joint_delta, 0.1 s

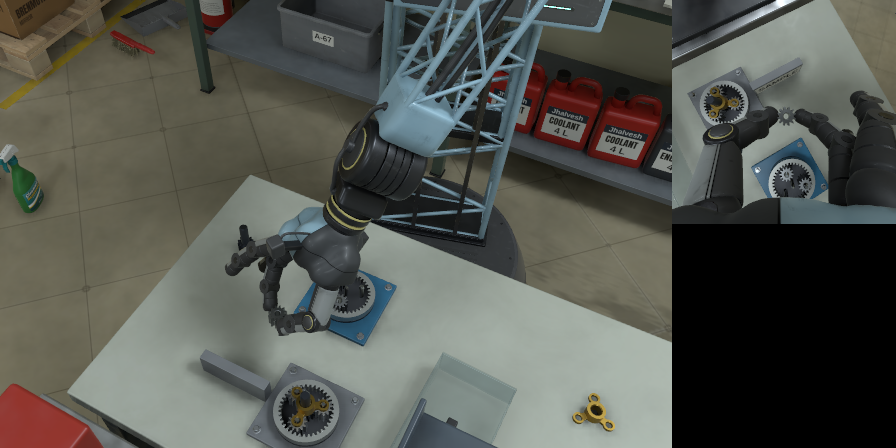R joints -22 52 -34 115 -15 -2 155, 734 -169 103, 35 -41 -84, -73 -69 4, 20, tips 0 -19 175, 30 95 176, 0 24 178, -30 96 176. Torso joints 695. Camera 1208 16 903, -62 -14 -77, -23 97 0

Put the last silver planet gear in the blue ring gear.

R419503465538563532541485t500512495i500501499m500480493r500499500
